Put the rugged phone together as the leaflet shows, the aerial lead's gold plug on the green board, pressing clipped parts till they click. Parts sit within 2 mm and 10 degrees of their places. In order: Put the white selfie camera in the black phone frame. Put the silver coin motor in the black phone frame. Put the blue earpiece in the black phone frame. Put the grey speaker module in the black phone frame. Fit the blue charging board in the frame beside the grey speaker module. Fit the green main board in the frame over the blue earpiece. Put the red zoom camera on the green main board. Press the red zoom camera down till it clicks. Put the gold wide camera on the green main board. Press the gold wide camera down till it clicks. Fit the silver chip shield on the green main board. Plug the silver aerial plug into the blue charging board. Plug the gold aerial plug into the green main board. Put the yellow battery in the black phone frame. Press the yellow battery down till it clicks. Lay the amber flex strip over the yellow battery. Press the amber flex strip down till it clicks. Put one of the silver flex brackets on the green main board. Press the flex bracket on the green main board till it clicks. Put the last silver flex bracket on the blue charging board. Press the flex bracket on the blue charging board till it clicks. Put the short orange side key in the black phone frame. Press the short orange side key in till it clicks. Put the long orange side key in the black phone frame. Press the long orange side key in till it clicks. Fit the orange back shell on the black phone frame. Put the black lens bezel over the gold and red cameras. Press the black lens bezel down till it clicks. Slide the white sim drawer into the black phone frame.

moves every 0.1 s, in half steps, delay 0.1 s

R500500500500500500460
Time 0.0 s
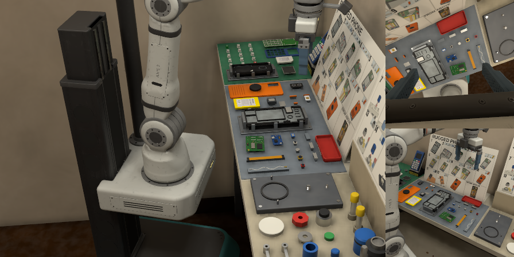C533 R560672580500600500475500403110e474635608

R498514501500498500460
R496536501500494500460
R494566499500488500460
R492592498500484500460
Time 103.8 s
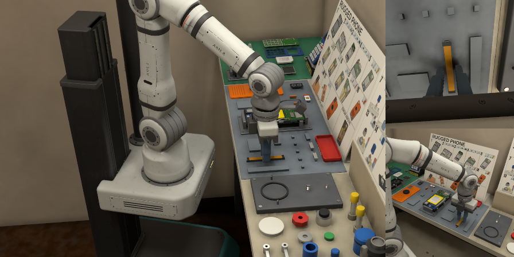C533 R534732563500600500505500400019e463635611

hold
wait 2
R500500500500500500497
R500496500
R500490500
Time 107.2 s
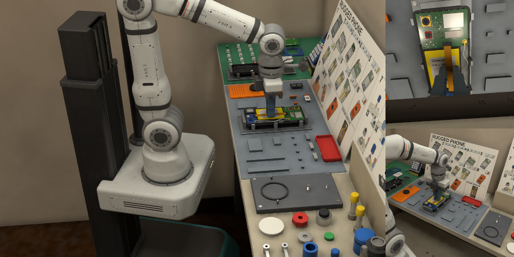C533 R541725607500600500506500400010e453635612

hold
hold
hold
R500496500
R500488500
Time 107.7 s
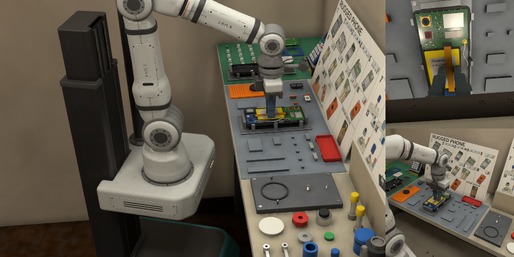C533 R541726607500600500506500400014e453635612

R499484506
R499490513
R500498514
R500504512
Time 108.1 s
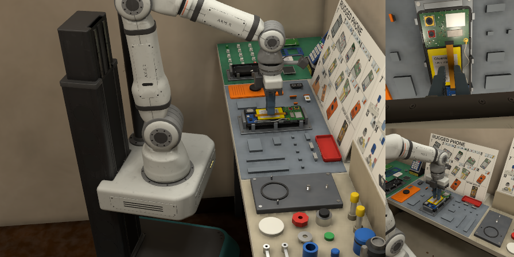C533 R541723608500600500506500400014e452635612

R500508507
R501508504
R500508500
R500508500
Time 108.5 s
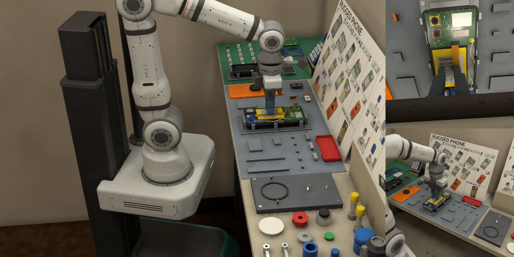C533 R541725610500600500506500400014e453635612

R500508500
R500510500
R500512500
hold
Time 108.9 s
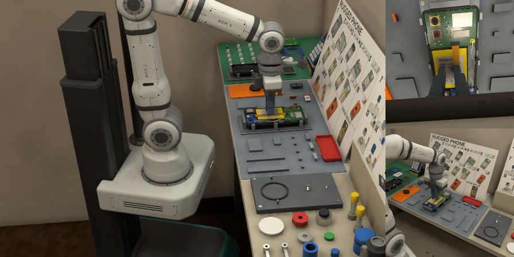C533 R541725610500600500506500400014e453635612

R499508498
R499504498
R500502500
hold
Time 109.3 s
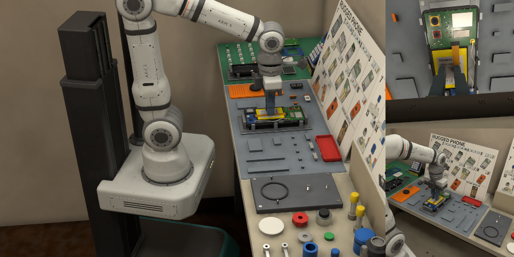C533 R541725610500600500506500400014e453635612

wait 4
R499492498500500500520
R502484496
R515480478
R531484456
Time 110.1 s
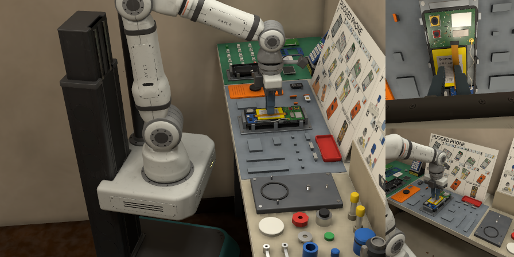C533 R541723609500600500506500400025e453635612

R548492430
R559496416
R566502407
R564508408
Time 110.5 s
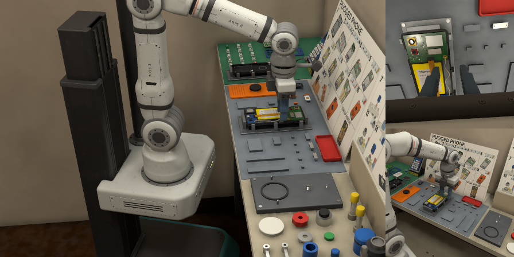C533 R552721594499600501506501400034e467635611

R559516416
R551520428
R533524452
R517524475
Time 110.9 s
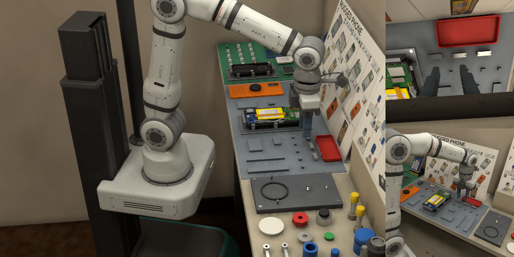C533 R564725577499600501506501400034e481637605

R506516491
hold
hold
hold
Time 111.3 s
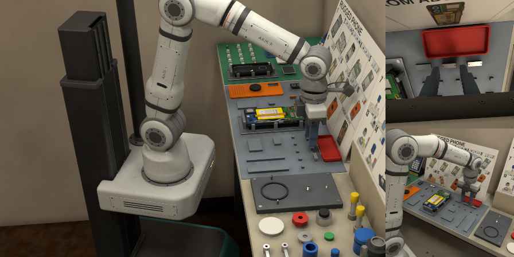C533 R565728575500600500506500400034e482637604

hold
R500510500
R500520500
R500520500
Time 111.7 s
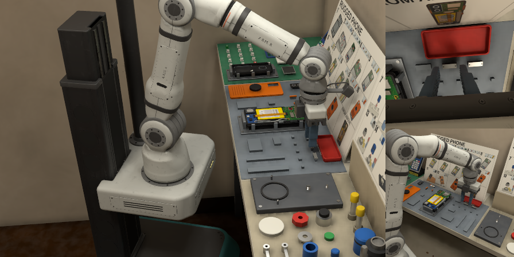C533 R565730575500600500506500400034e483637604

R500514500
R498508501
R500504500
hold
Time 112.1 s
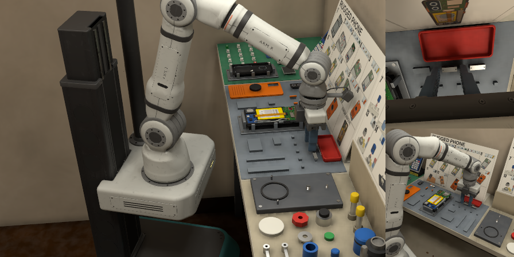C533 R565732575500600500506500400034e484637604

hold
hold
R500500500500500500487
hold
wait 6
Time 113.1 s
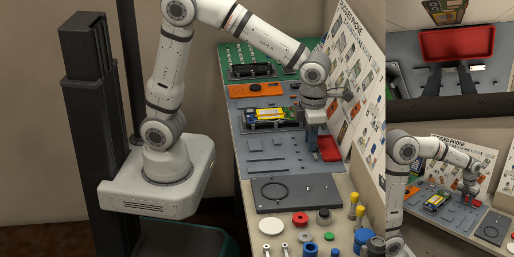C533 R565732575500600500506500400025e484637604

R500496500
R500488500500500500494
R497478507
R492466517
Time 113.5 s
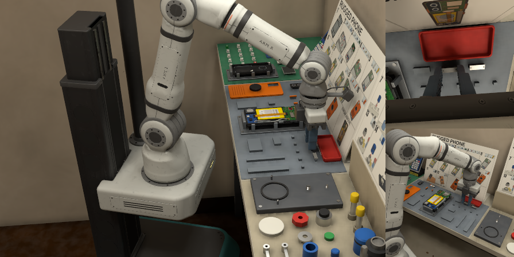C533 R565730575500600500506500400025e483637604

R485460539
R473464565
R465474585
R460482593
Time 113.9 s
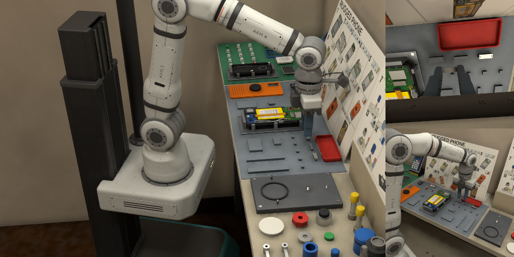C533 R561723586500600500506500400025e473635609

R463492589
R467500581
R476508561
R485514539
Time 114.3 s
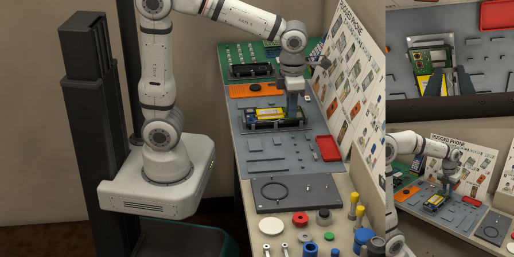C533 R553722604500600500506500400025e464635612

R493514519
R497506507
hold
hold
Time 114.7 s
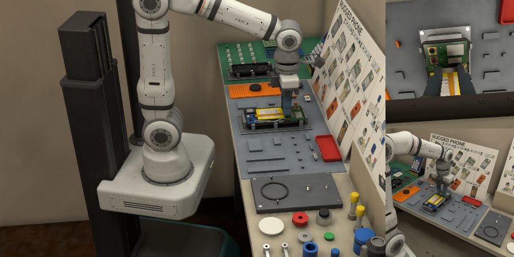C533 R552724607500600500506500400025e464635612

hold
hold
R500506500498500501500
R500510500498498501500
R500510500
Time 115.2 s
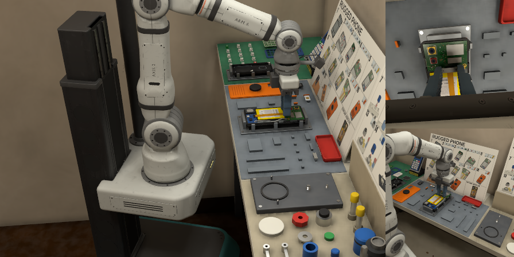C533 R552725607499600500507500400025e464635612

R500506500
hold
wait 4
R500500500500500500510
R500500500500500500504
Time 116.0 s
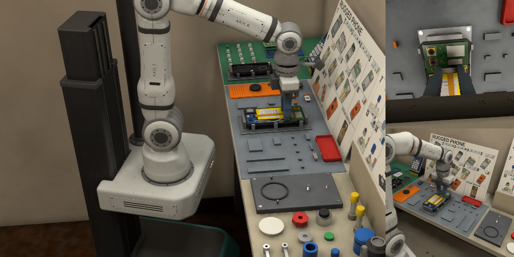C533 R552726607499600499507500400025e464635612

R500496500
R500486500
R500482507
R498490518503502501500
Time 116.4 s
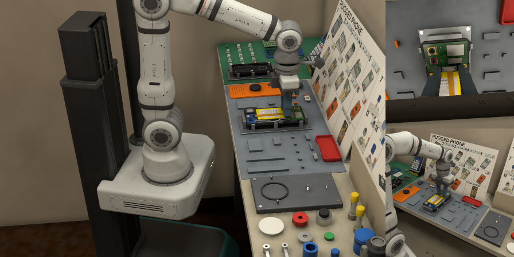C533 R552723608499600500507500400029e464635612

R496498524
R497506521
R497508514502500499500
R499508506
